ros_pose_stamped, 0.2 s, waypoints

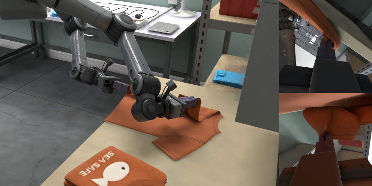R 529 -562 829, 95 27 -14, -27 96 0, 3. L 366 -315 778, 58 -81 5, 77 53 -37, 3. Base. Camera 25 -1396 1366, 30 83 -47, 95 -32 4
right_pose: {position: {x: 0.5294, y: -0.5624, z: 0.8286}, orientation: {x: -0.104, y: 0.746, z: 0.089, w: 0.652}}
right_gripper: {position: 0.0033}
left_pose: {position: {x: 0.3660, y: -0.3146, z: 0.7780}, orientation: {x: 0.194, y: 0.661, z: -0.444, w: 0.572}}
left_gripper: {position: 0.0028}
base: {forward: 0.0000, left: 0.0000, turn_left: 0.000}

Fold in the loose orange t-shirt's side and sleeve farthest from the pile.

right_pose: {position: {x: 0.5284, y: -0.5640, z: 0.8220}, orientation: {x: -0.106, y: 0.746, z: 0.091, w: 0.651}}
right_gripper: {position: 0.0026}
left_pose: {position: {x: 0.3650, y: -0.3151, z: 0.7755}, orientation: {x: 0.219, y: 0.653, z: -0.426, w: 0.587}}
left_gripper: {position: 0.0025}
